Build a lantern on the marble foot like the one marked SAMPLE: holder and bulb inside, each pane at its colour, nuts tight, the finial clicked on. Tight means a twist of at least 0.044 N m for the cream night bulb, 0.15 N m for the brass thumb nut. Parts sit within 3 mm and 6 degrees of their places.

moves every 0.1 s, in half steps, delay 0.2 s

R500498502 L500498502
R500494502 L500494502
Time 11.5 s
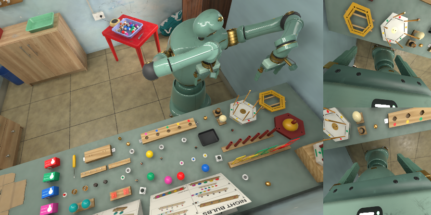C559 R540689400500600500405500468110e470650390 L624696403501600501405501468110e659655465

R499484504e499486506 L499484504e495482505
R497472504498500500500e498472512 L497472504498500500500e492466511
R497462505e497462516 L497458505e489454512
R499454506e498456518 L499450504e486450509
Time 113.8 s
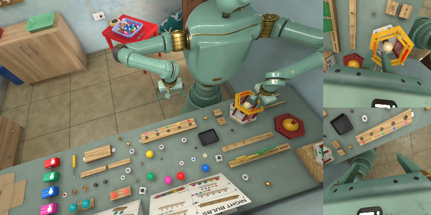C559 R492685373500600500400500490110e432639414 L609712363501600501475499597026e671640392

L517514399
L517518397
L519518398
L519518400496498499500
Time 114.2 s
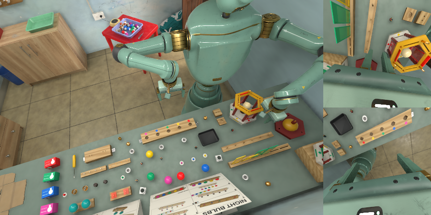C559 R492685373500600500400500490110e432639414 L613715340501600501475499597026e663645387

L518520402
L516526405
L512524425
L506514462
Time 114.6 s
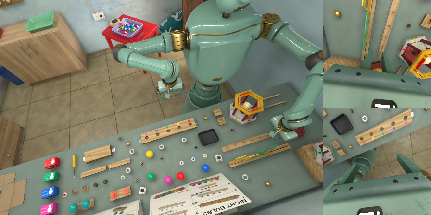C559 R492685373500600500400500490110e432639414 L618719318501600501474499597026e648653380

hold
hold
hold
L500512500
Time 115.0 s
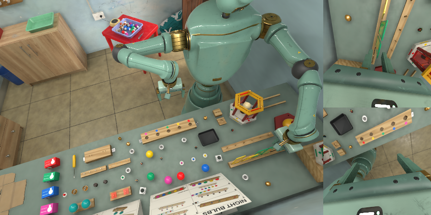C559 R492685373500600500400500490110e432639414 L619721311501600500474500597026e643656378

L500522500
L500528500
L500526502
L500514502
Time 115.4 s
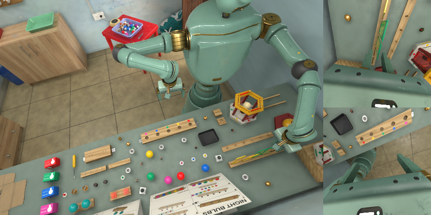C559 R492685373500600500400500490110e432639414 L619725311501600500474500597026e642658378

hold
hold
L502500500500500500474
L500500500
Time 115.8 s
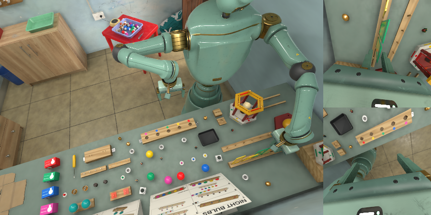C559 R492685373500600500400500490110e432639414 L619728311501600500474501597026e642659378

hold
hold
L500490502
L500454502
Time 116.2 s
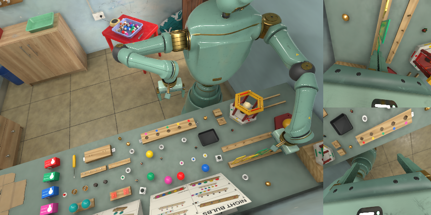C559 R492685373500600500400500490110e432639414 L619728311501600500474500597002e641659378

L500414500
L500396502
L502396502e504440501
L502398502
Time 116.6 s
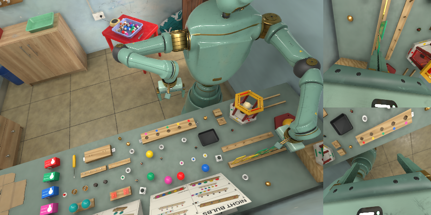C559 R492685373500600500400500490110e432639414 L619712311501600499474501597002e644651379

L499398506
L491410525502492500500
L484424546502482500500
L477450569500472500500
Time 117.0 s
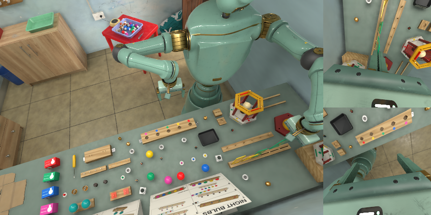C559 R492685373500600500400500490110e432639414 L618691313501600500472501596002e646639380

Re500500500 L469476588502464500500e555452532
L468488595502462500500
L465490597504462501500
L468492595504462503500
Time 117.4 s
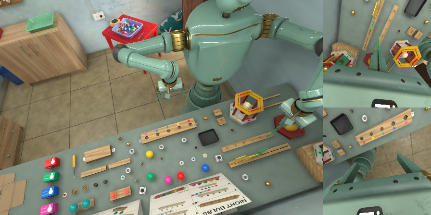C559 R492685373500600500400500490110e432639414 L612684330502600499449502586002e657628387

L468492595502462502500
L468492595502462500500
L466492595504462501500
L466494595502462500500
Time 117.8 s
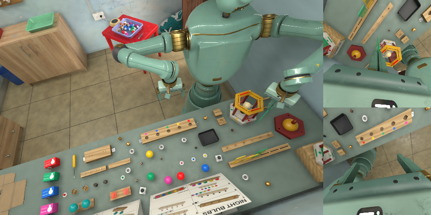C559 R492685373500600500400500490110e432639414 L605682350501600499427502568002e662620393

L466496595502462500500
L466498595502462502500
L468500593502464502500
L472514584502468500500
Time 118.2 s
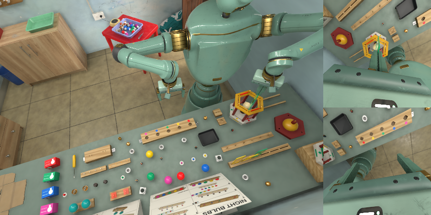C559 R492685373500600500400500490110e432639414 L597681371501600499410501544002e662610399

L476530566502474500500e476476505
L486546538502484500500
L495550513
L500532502502498502500
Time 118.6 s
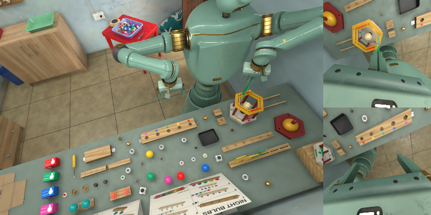C559 R491685373500600500400500490110e432639414 L592687385502600500404502526002e657606400

L500510502
hold
hold
L500504500
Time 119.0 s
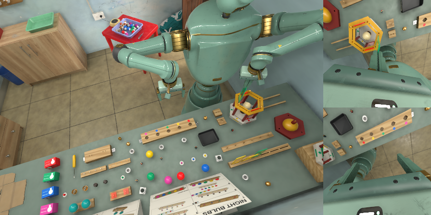C559 R492685373500600500400500490110e432639414 L592691385501600500403501525002e657608398

L500510500
L500514502
L500514502
L500508502
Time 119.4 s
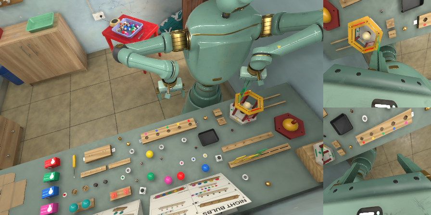C559 R492685373500600500400500490110e432639414 L592693385501600500403501525002e656609397

hold
hold
L500534500
L500572498
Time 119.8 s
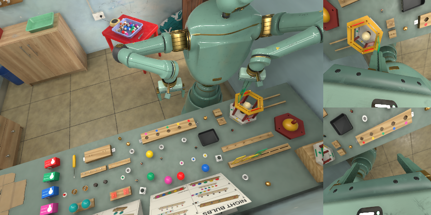C559 R492685373500600500400500490110e432639414 L592694385501600500403501525002e656609396

L500584498
L500582500
L502582502
L502578500
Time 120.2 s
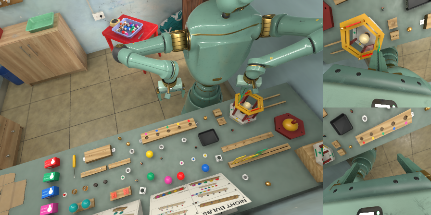C559 R492685373500600500400500490110e432639414 L592709385501600501403501526002e654616391

L500556500
L500532502
L500514502
hold
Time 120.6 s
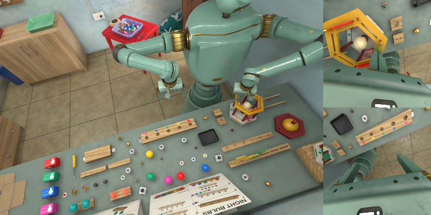C559 R492685373500600500400500490110e432639414 L592724385501600500403501526002e651627385

hold
L502500500500500500524
hold
hold
hold
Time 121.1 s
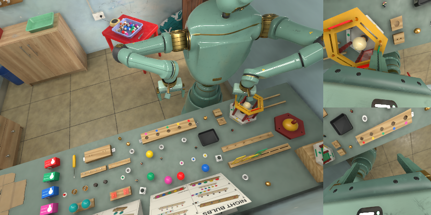C559 R492685373500600500400500490110e432639414 L592725385501600500403501526025e651628384

L500494500
L500468500
L502444498
L513438484500508500500
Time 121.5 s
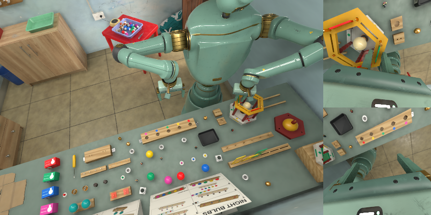C559 R492685373500600500400500490110e432639414 L592724385501600500403501526026e651628384

L527446467500518500500
L542470447500526500500
L552492435500530498500
L556502430500534498500
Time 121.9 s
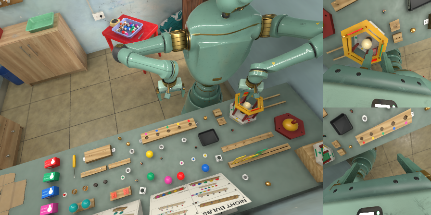C559 R492685373500600500400500490110e432639414 L596711380500600500406500535026e657621390

L556502428500534500500
L558502428498534500500
L558502428498534498500
L556502430498534498500
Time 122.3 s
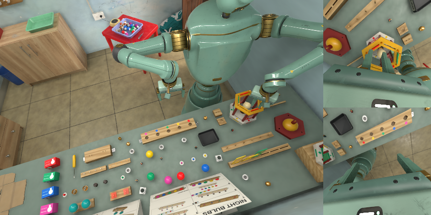C559 R492685373500600500400500490110e432639414 L609711364500600501418500557026e667627393

L556502428498534500500
L558502428498534500500
L558502428498534500500
L556502428498536498500
